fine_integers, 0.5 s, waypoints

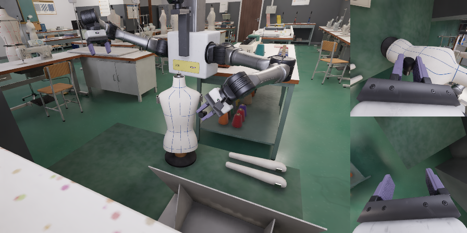R 541 -230 483, 8 34 -94, 98 -21 1, 74. L 564 406 303, 30 -66 -69, -8 -74 67, 25. Base. Camera 1167 736 647, -70 -54 -46, -60 80 -3
54072,-22950,48255,-22461,-18239,-4194,7380,56447,40559,30303,23672,513,4025,2489,0,0,0

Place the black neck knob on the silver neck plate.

54086,-22979,48249,-22464,-18242,-4190,7380,55813,38046,40563,18419,-4999,8857,0,1,-4,0
